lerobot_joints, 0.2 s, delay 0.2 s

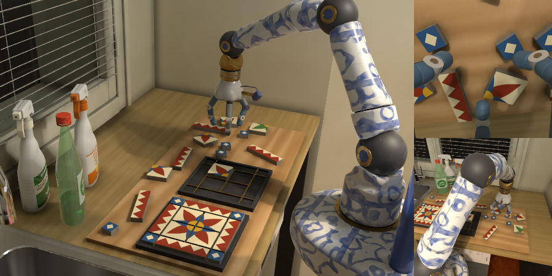R joints 30 31 24 92 -14 60 -67, 540 -109 73, 0 1 -100, 43 90 1, 72, tips 0 -44 146, 38 22 147, -39 22 147. Torso joints 526. Base. Camera -154 1077 725, 48 -75 -45, -83 -56 4
{"j1.pos": 30.2, "j2.pos": 31.4, "j3.pos": 23.7, "j4.pos": 91.7, "j5.pos": -13.5, "j6.pos": 59.8, "j7.pos": -66.9, "grip.pos": 51, "thumb_x.pos": 0.0, "thumb_y.pos": -44.1, "thumb_z.pos": 146.3, "index_x.pos": 38.1, "index_y.pos": 21.9, "index_z.pos": 146.8, "middle_x.pos": -38.6, "middle_y.pos": 21.9, "middle_z.pos": 146.7, "t1.pos": 525.6, "forward.pos": 0.0, "left.pos": 0.0, "turn_left.pos": 0.0}

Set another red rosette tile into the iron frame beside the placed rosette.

{"j1.pos": 30.6, "j2.pos": 43.9, "j3.pos": 16.4, "j4.pos": 70.6, "j5.pos": -12.2, "j6.pos": 66.9, "j7.pos": -56.6, "grip.pos": 51, "thumb_x.pos": 0.0, "thumb_y.pos": -44.2, "thumb_z.pos": 146.2, "index_x.pos": 38.3, "index_y.pos": 22.3, "index_z.pos": 146.1, "middle_x.pos": -38.4, "middle_y.pos": 21.4, "middle_z.pos": 146.6, "t1.pos": 525.6, "forward.pos": -0.1, "left.pos": 0.1, "turn_left.pos": 0.0}
